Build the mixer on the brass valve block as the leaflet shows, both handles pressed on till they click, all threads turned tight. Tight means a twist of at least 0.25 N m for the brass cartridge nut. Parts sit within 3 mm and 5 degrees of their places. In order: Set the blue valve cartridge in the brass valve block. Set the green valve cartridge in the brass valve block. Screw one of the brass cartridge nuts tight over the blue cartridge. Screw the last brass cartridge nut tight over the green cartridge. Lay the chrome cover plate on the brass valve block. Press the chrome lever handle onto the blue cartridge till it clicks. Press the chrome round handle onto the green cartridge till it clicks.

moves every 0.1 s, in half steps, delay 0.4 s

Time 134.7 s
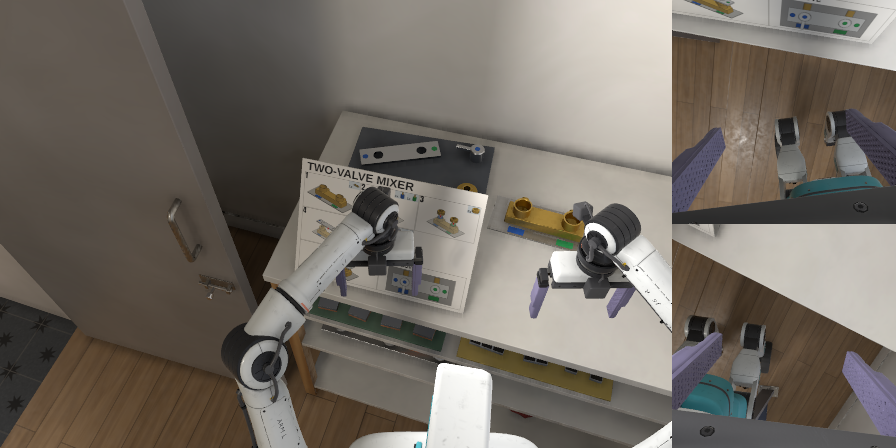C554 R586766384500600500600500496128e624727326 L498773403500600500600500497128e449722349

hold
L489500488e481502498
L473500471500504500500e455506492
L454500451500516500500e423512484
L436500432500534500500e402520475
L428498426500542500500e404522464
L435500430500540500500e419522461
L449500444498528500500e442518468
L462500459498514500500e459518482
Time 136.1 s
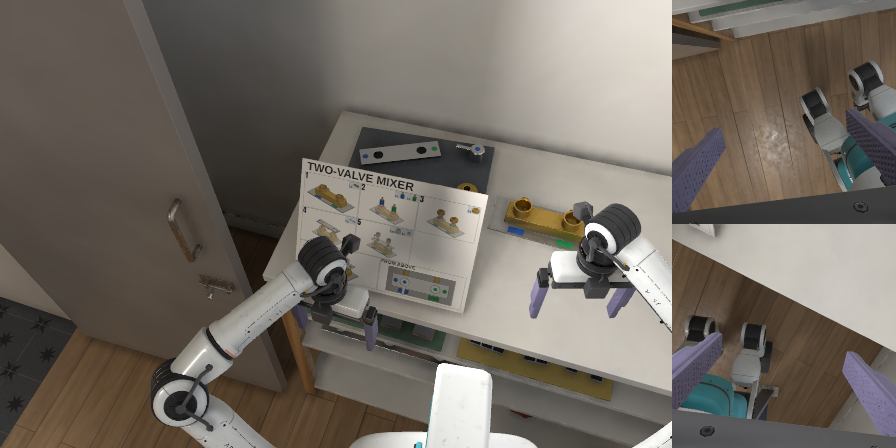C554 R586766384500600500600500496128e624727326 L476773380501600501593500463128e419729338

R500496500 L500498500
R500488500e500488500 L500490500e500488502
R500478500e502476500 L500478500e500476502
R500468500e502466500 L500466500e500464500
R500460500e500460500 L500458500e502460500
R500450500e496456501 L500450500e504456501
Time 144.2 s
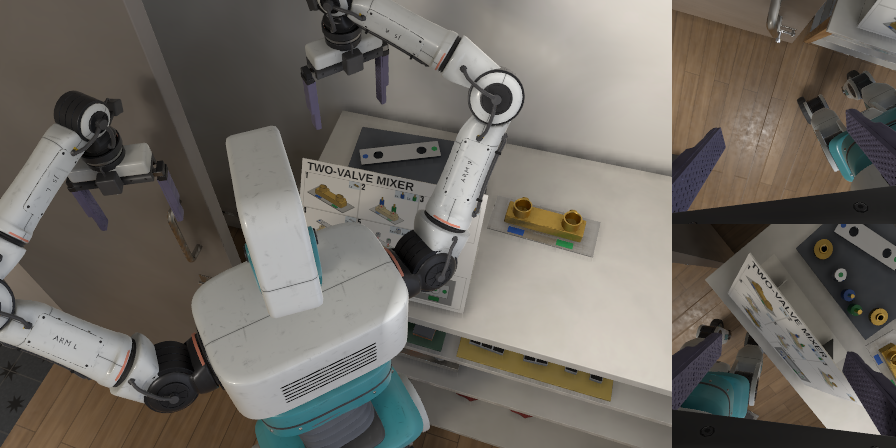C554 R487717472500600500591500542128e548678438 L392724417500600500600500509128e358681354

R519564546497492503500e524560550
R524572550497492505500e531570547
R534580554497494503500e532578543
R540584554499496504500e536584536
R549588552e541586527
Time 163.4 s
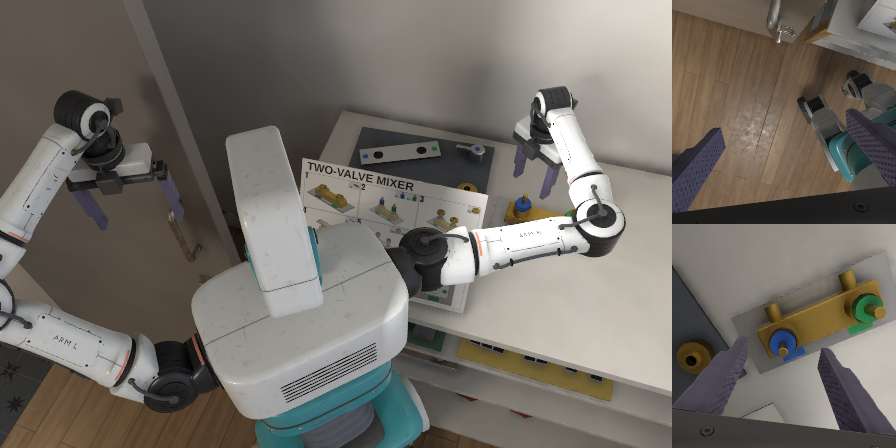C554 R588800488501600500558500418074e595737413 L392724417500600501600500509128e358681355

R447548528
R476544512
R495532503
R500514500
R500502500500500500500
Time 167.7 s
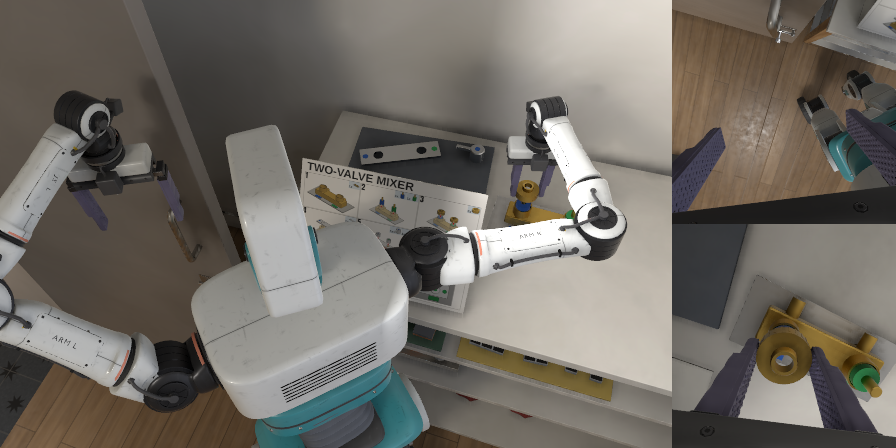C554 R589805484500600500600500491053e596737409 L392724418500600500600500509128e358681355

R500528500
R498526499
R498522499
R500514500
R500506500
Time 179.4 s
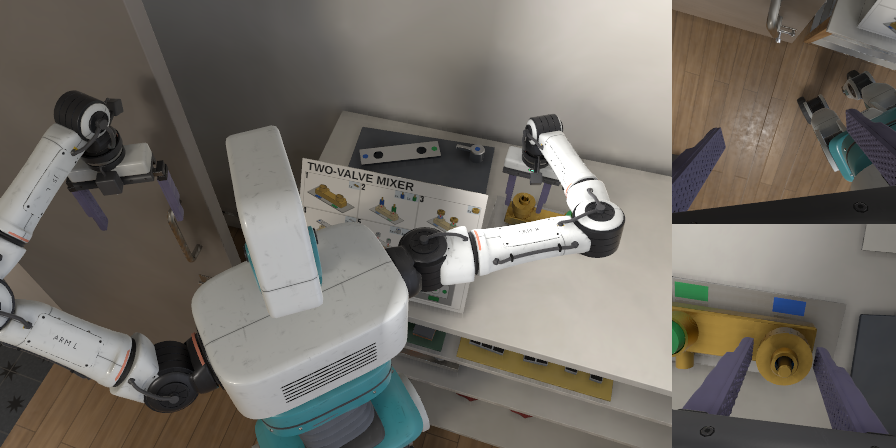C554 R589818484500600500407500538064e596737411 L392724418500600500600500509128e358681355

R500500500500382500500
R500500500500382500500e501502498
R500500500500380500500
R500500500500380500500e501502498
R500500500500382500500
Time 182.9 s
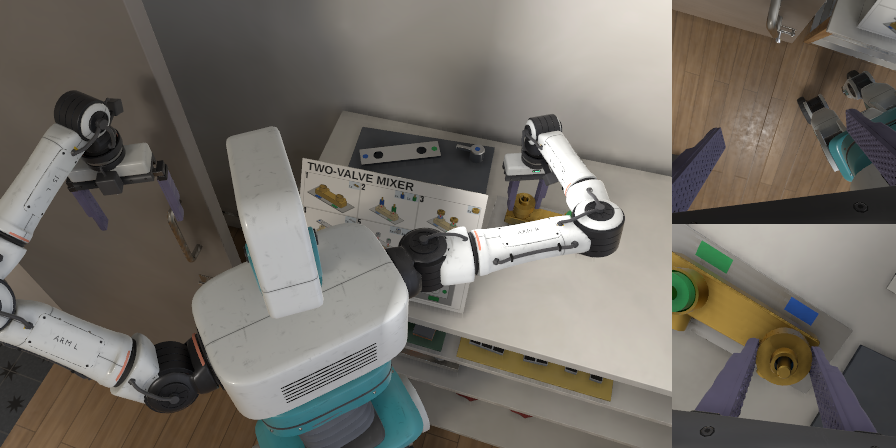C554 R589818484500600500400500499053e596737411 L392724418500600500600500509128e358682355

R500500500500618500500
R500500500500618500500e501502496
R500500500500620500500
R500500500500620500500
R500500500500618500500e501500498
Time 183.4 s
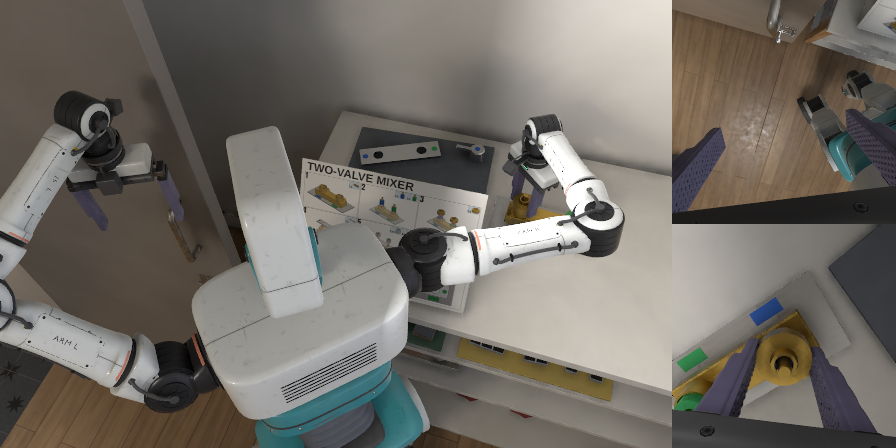C554 R589818484500600500466500594053e596737411 L392724418500600500600500509128e358682355

R500500500500618500500
R500500500500610500511
R500500500500568500500
R500500500500524500500
hold
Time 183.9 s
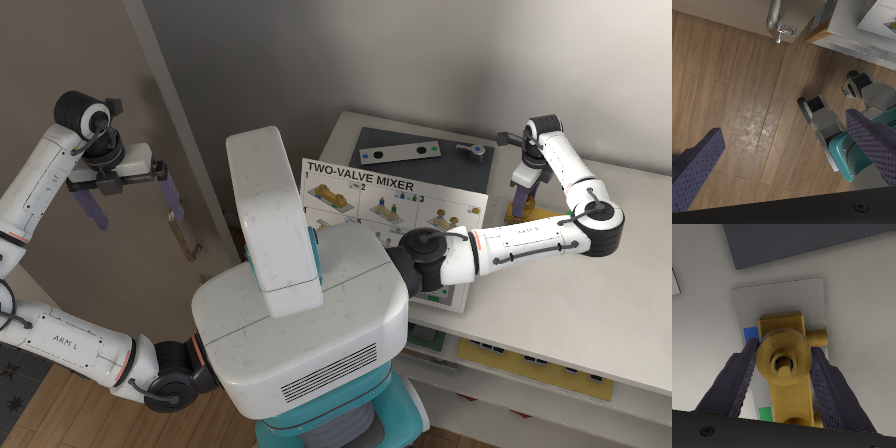C554 R589818484500600500570500571053e596736411 L392724418500600500600500509128e358681355

hold
hold
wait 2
R500500500500452500500e501506496
R500500500500402500500
R500500500500384500500
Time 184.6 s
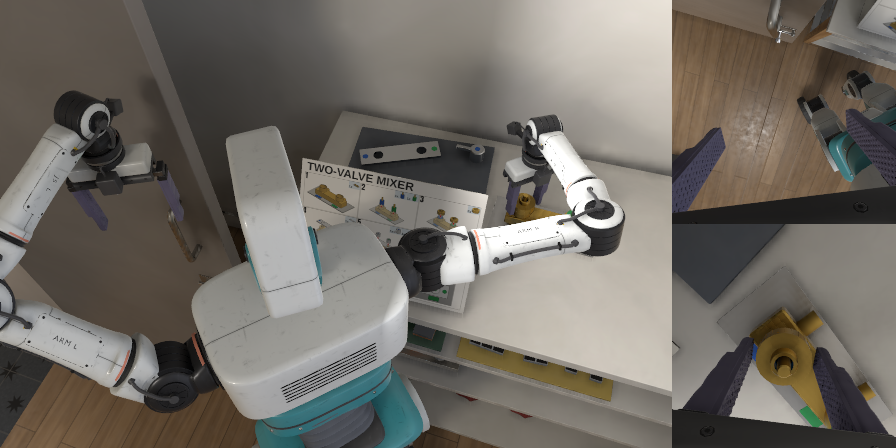C554 R589818484500600500593500536064e596736411 L392724418500600500600500509128e358681355

R500500500500382500500e501502498
R500500500500382500500
R500500500500382500500
R499500502502382501500e501504496
R500500500502382501500
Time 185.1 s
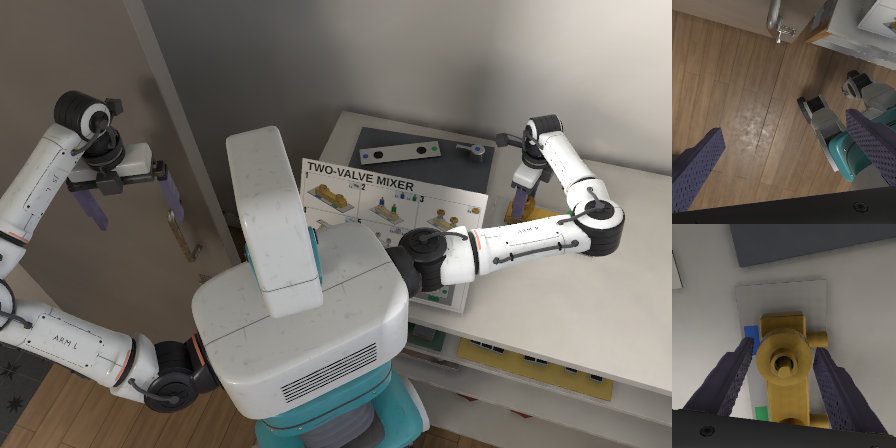C554 R589818484500600500548500588064e596736411 L392724418500600500600500509128e358681355

R500500500500382500500
R500500500500390500460e501500498
R500500500500432500460
R500500500500476500460
R500500500500496500460
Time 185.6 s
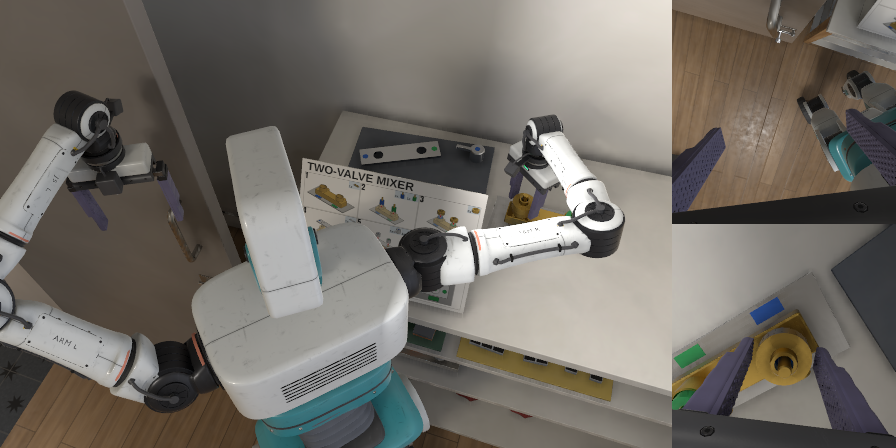C554 R589818484500600500442500582064e596737411 L392724417500600500600500509128e358681355

R500500500500508500490
R500500500500540500490
R500500500500572500490
R500500500500588500500e501504496
R500500500500590500500
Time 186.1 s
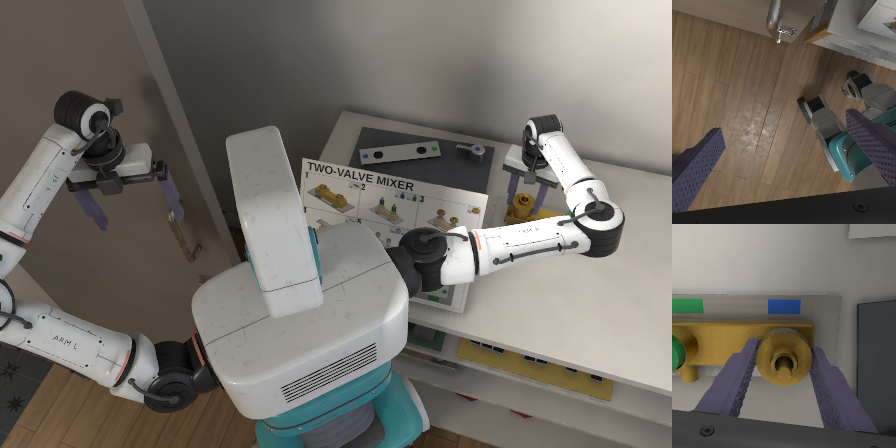C554 R589818484500600500414500551054e596737411 L392724417500600500600500509128e358681355

R500500500500590500500
R500500500500590500500
R500500500500590500500e501502498
R500500500500586500500
R500500500500572500500
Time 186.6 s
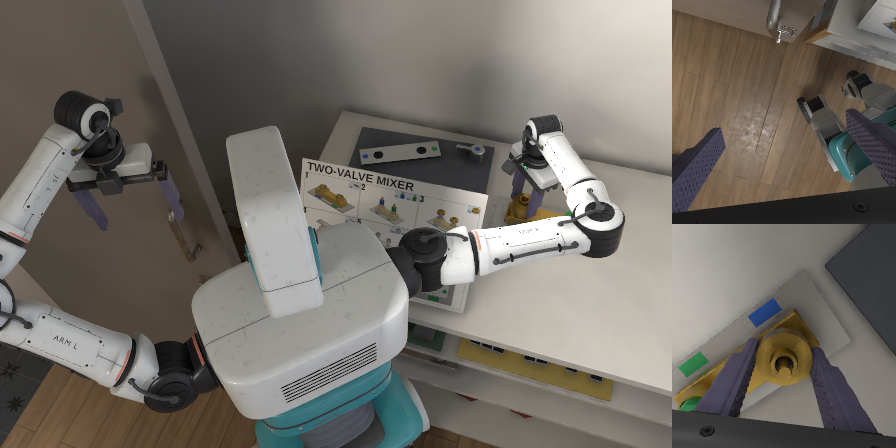C554 R589818484500600500460500592054e596737411 L392724418500600500600500509128e358681355

R500500500500554500500
R500500500500542500500
R500500500500534500500e501504498
R500500500500528500500
R500500500500522500500
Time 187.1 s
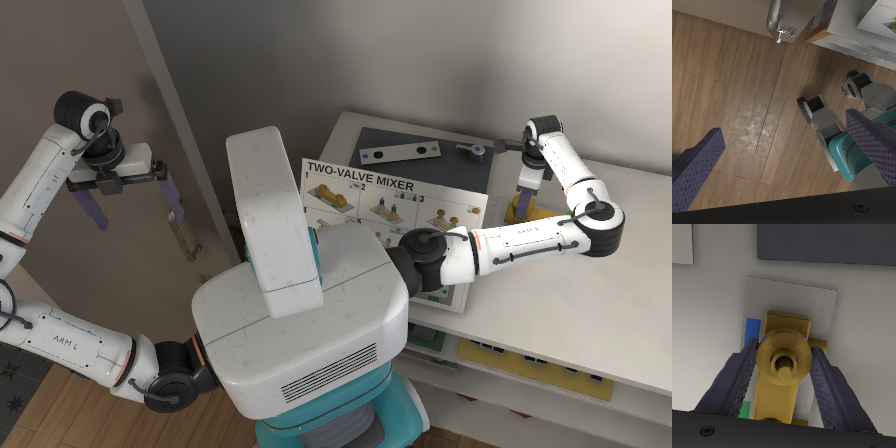C554 R589818484500600500542500591054e596736411 L392724418500600500600500509128e358681355

hold
hold
R500500500500522500500
R500500500500542500500
R502500501500548500500
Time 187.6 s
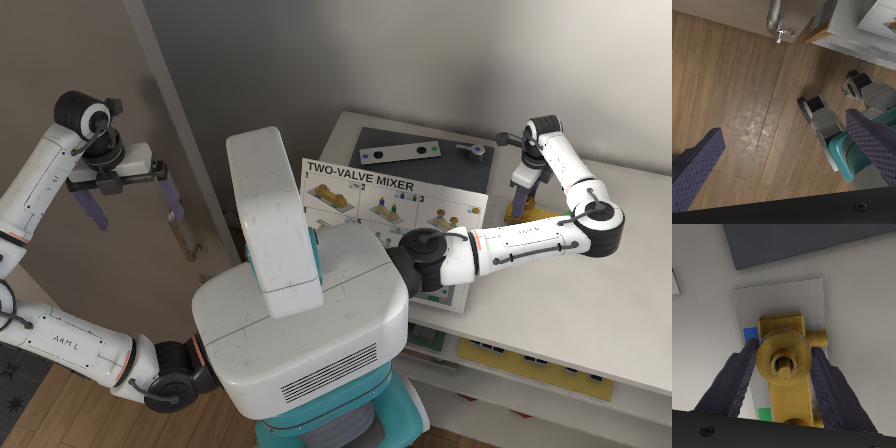C554 R589818484500600500562500578054e596736411 L392724418500600500600500509128e358682355

R500500500500550500500
R501500498500548500500e501504498
R500500500500540500500
R500500500500530500500
R500500500500520500500
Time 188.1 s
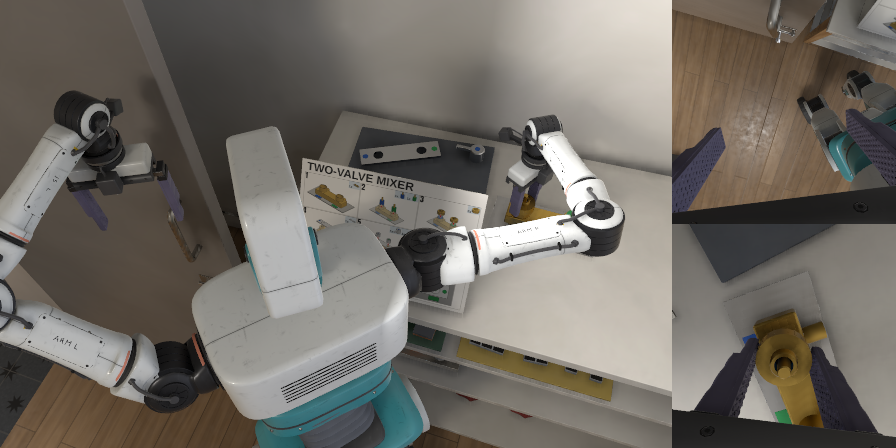C554 R589818484500600500577500563053e596736411 L392724418500600500600500509128e358682355

R500500500500510500500
hold
hold
R500500500500502500511
hold
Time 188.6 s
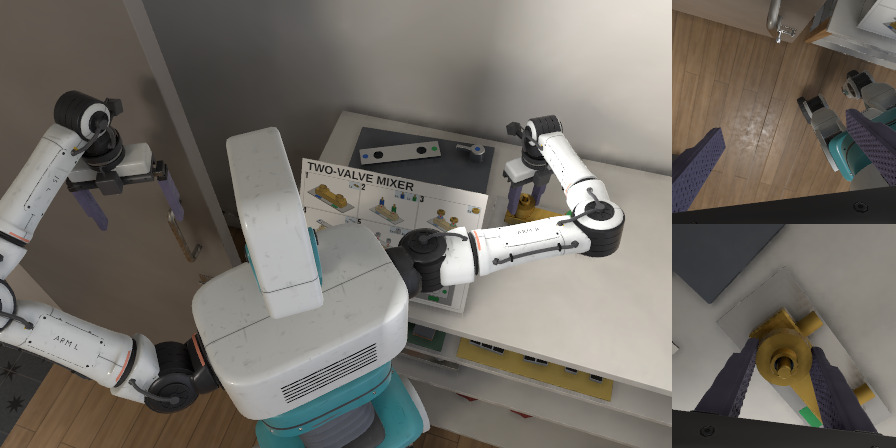C554 R589818484500600500593500537053e596736411 L392724417500600500600500509128e359682355

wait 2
R500500500500480500500
R500500500500442500500
R500500500500416500500e501502498
R500500500500408500500
R500500500500408500500
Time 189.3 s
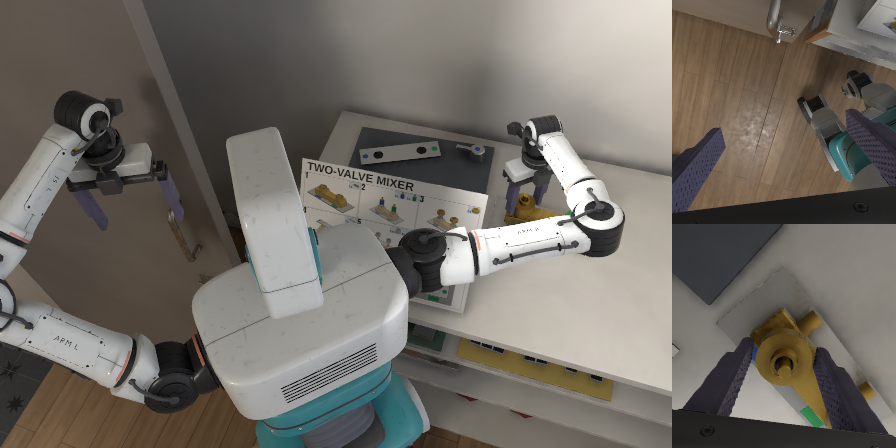C554 R589818484500600500594500535064e596736411 L392724418500600500600500509128e359682355

R500500500500408500500e501502498
R500500500500430500460
R502500501500466500460
R500500500500492500460
R500500500500500500460
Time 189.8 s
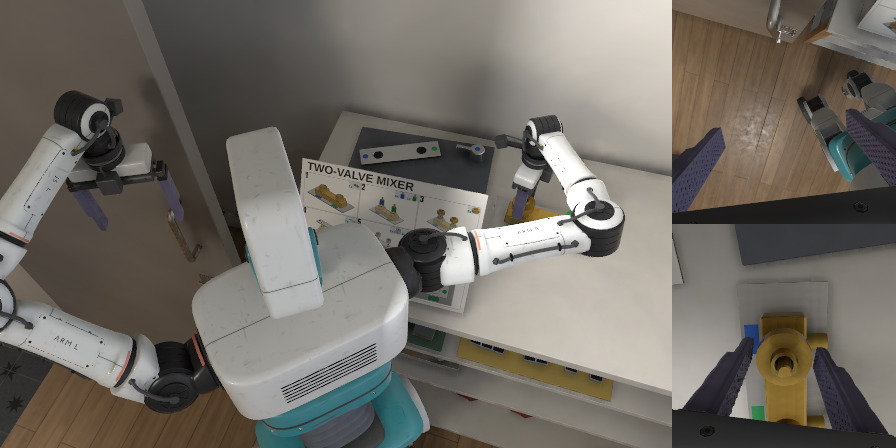C554 R589818484500600500547500588064e596736411 L392724418500600500600500509128e359682355

R500500500500500500490
R500500500501500498490
R500500500501510498490
R500500500500530500500
R500500500500546500500
R500500500500552500500e501504496
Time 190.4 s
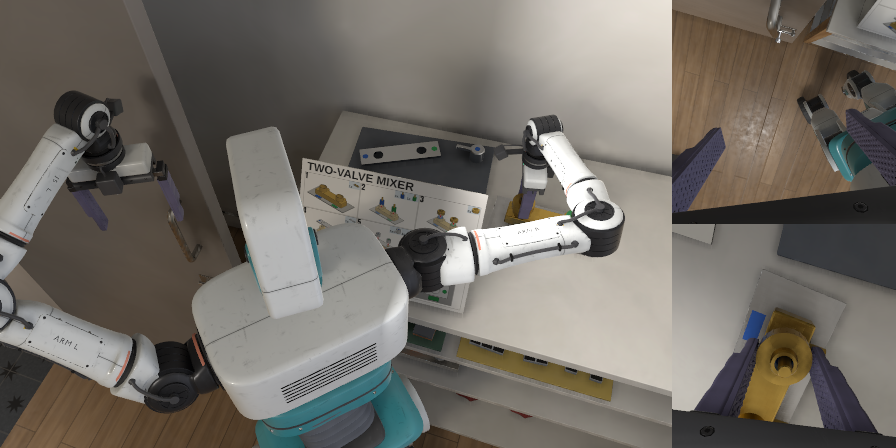C554 R589818484499600500516500599053e596736411 L392724417500600500600500509128e358682355

R500500500500548500500
R500500500500540500500
R500500500500534500500
R500500500500528500500
R502500501500518500500
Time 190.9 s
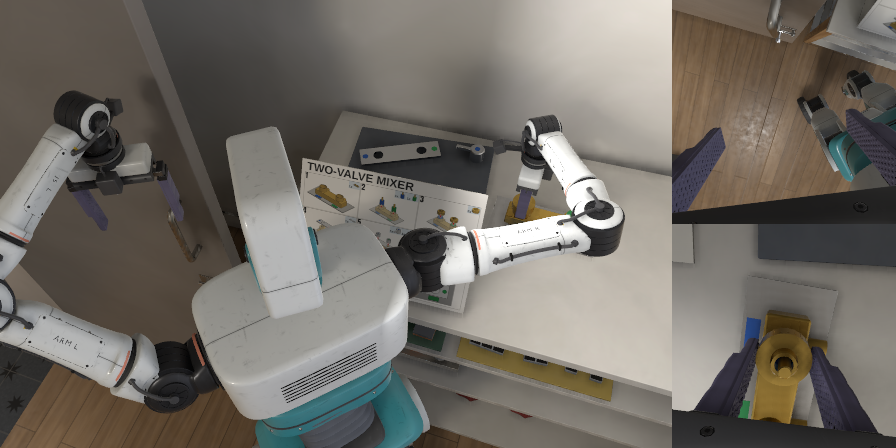C554 R589818484500600500537500593054e596736411 L392724418500600500600500509128e358682355

R502500501500510500500
hold
hold
hold
R500500500500504500520
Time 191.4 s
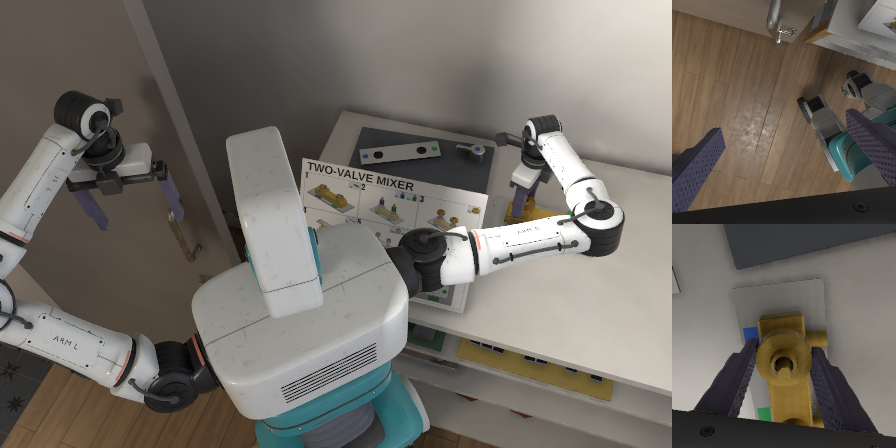C554 R589818484500600500561500579054e596736411 L392724418500600500600500509128e358682355

hold
hold
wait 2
R500500500
R500496500
R498474501
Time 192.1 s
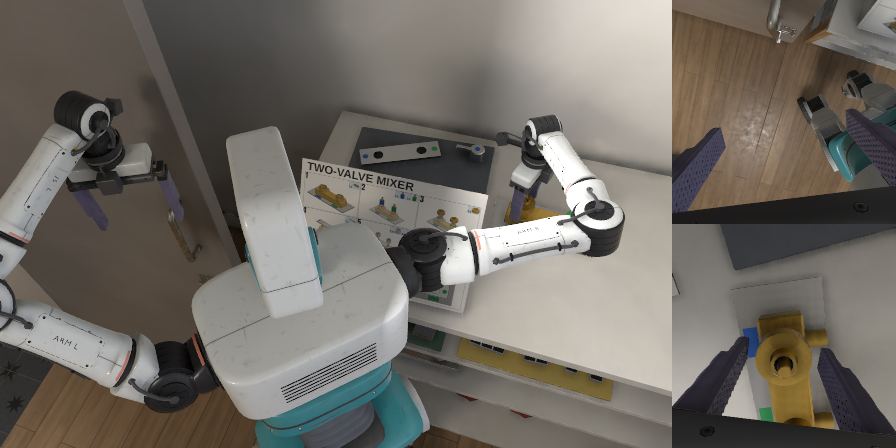C554 R589818484500600500563500578074e596736411 L392724418500600500600500509128e358682355

R491454502500496500500
R464448511500482500500
R434452524500464500500
R406468536500436500500e491510549
R389486539500412500500e487516567
R382496542500400500500
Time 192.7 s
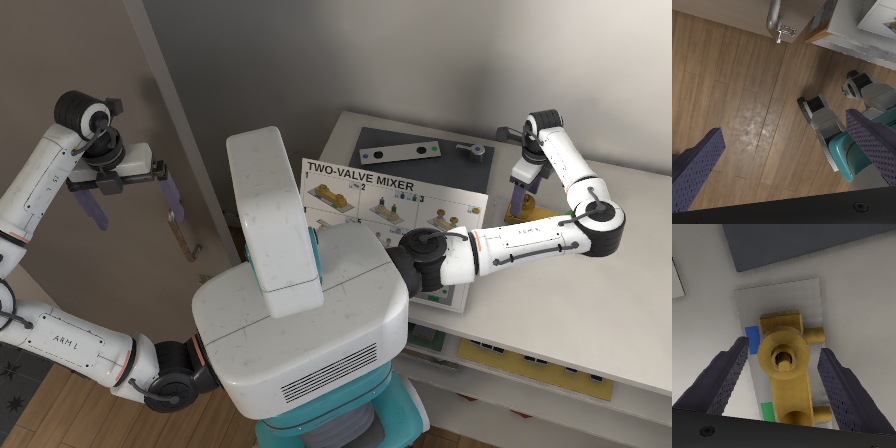C554 R588813485500600500563500578074e596736410 L392724418500600500600500509128e358682355

R381500544500396500500
R382504542500394500500
R382502542499394502500
R382502542499394502500
R382502542500394500500
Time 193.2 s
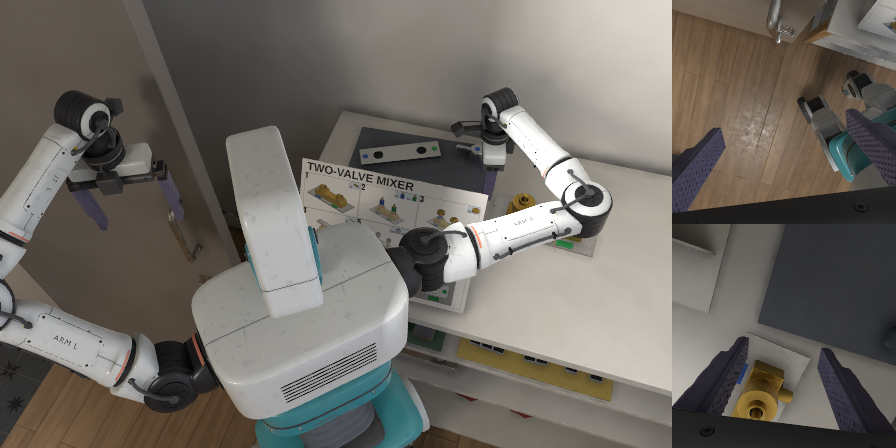C554 R566805493500600500512500599074e593738425 L392724418500600500600500509128e358681355

R382502542502394501500
R381502544501396502500e424504579
R381502544501400502500e417500574
R386504543502408501500e413504564
R400506536502434501500e416504555
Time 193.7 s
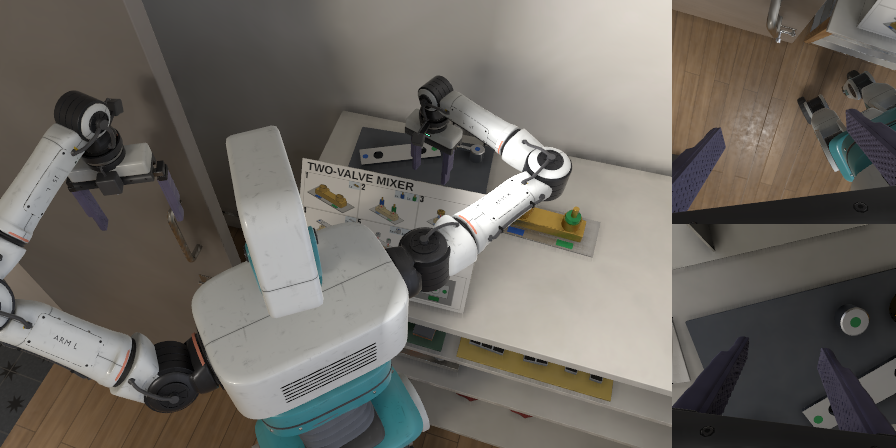C554 R530806505500600499416501555074e579741449 L392724418500600500600500509128e358681355

R416510530502462501500
R443514520502484501500
R468518512
R488514505
hold
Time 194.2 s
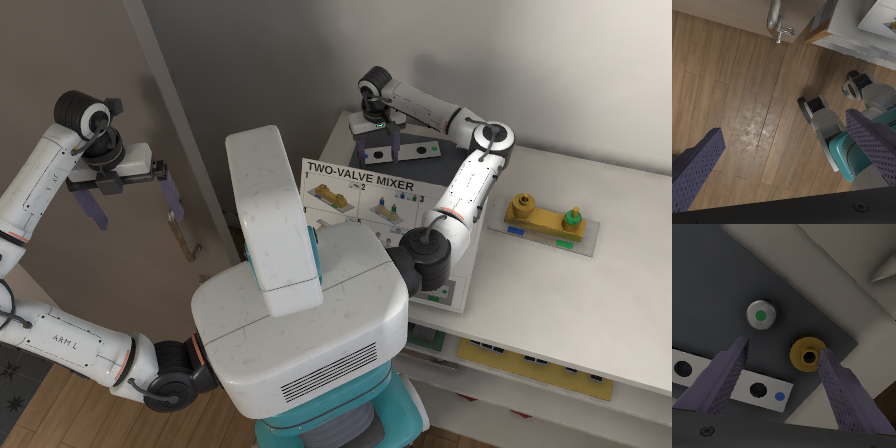C554 R501807516500600499403500476074e556742468 L392724418500600500600500509128e358681355

R500500500
hold
R500500500500498500500
Re499486502
Re502472501
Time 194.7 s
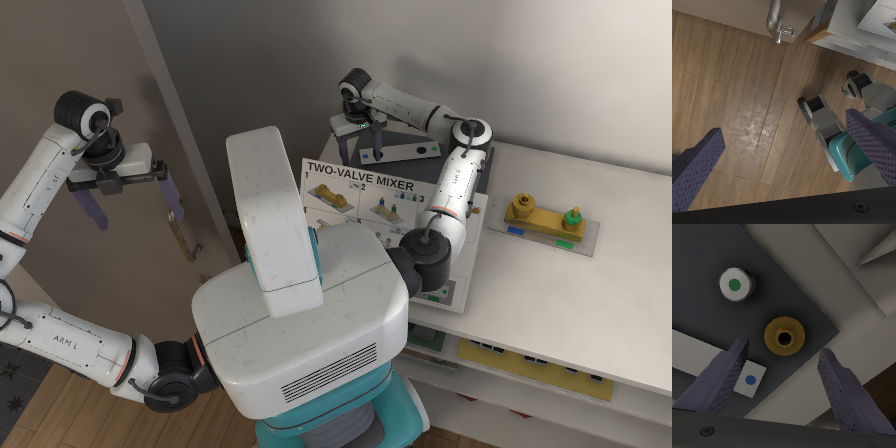C554 R490810520500600500406500465074e548743472 L392724418500600500600500509128e358681355

Re500468500 Le500496500
Re500468500 Le500496500
Re498472499
Re498476499
hold
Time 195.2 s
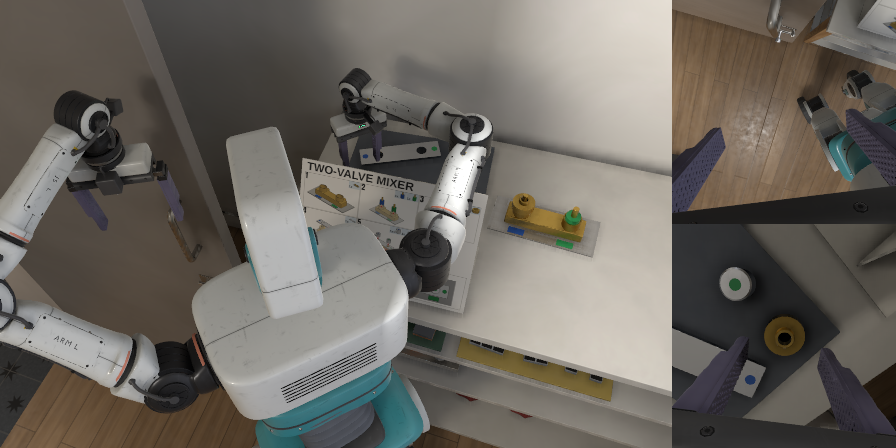C554 R490810520500600500407500464074e548741472 L392724418500600500600500509128e359682355

hold
hold
hold
R500518500
R498540499499502502500
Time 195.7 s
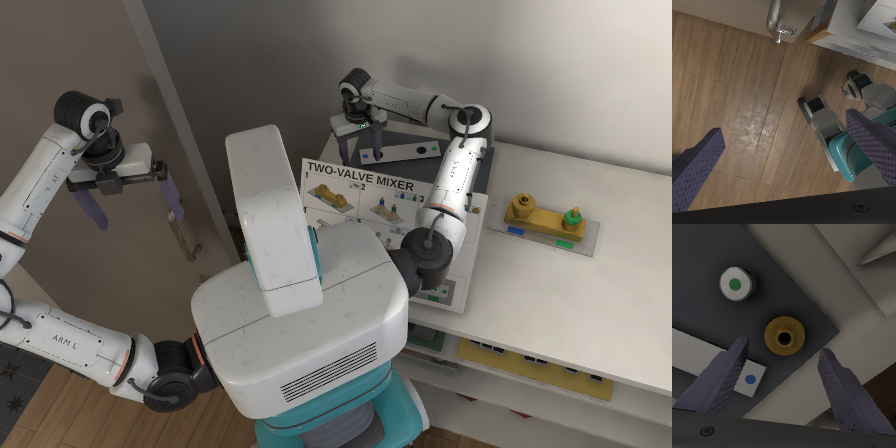C554 R490810520500600500407500465074e548734472 L392724417500600500600500509128e358681354

R498558499
R500564500
R500560500
R500548500500500500460
R500530500500500500460
R500514500500500500460
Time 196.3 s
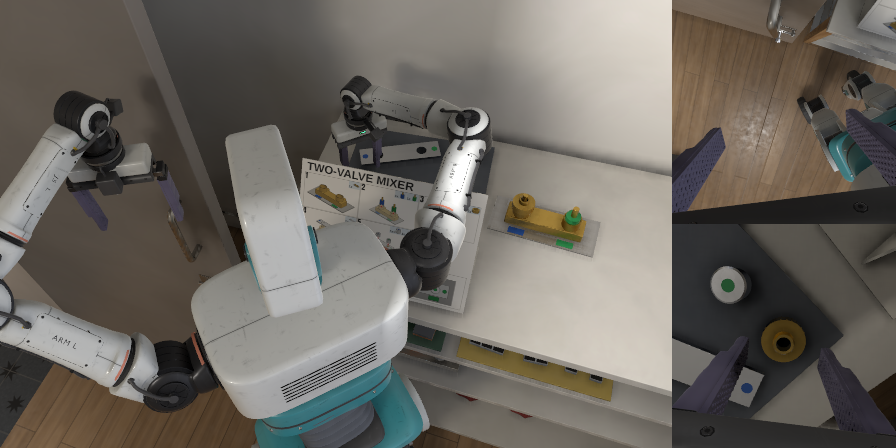C554 R490818520499600500406499465074e547737472 L392724418500600500600500509128e358681354

R500504500500500500460
R500504500500500500490
R500504500500500500490
R500504500500500500490
hold
